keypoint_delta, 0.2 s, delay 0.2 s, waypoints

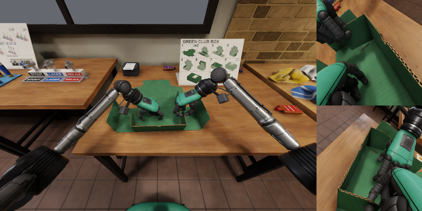R 111 380 316, -1 100 -7, -100 0 5, 0, tips 17 37 106, 19 51 108, 6 45 62, -10 43 56, -22 42 51. L -34 427 334, 0 100 2, -100 0 -5, 44, tips 14 -7 119, 15 -88 121, 6 -44 75, -10 -40 66, -22 -39 60. Base. Head 0 32. Camera 440, 0 70 71, 100 0 0

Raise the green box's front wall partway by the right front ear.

R499501502506501501497501501t503513492i503487489m500500500r500499500l500500500 L497514501495500496504500496t500503500i502504501m500500500r500500500l501500500 B500500500 E498501
